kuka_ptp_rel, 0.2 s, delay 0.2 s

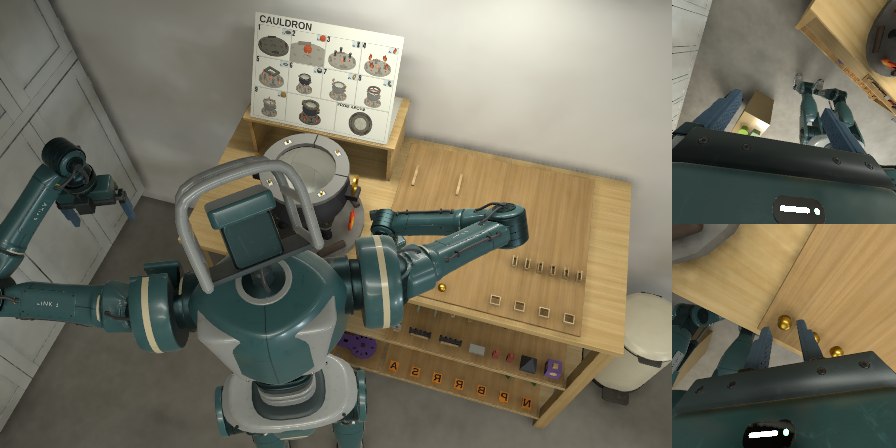R joints 71 68 -110 127 60 -66 44, 296 -268 49, -1 0 -100, 38 -93 0, 35. L joints 135 83 -101 122 -66 115 -136, 299 364 403, 0 0 -100, 0 -100 0, 110. Torso joints 463. Base. Camera -483 -111 1469, 55 -3 -84, -10 -99 -4

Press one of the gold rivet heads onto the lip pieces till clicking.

R: PTP_REL {A1 -1.04, A2 -0.44, A3 -0.33, A4 -0.95, A5 -1.00, A6 1.00, A7 0.13}
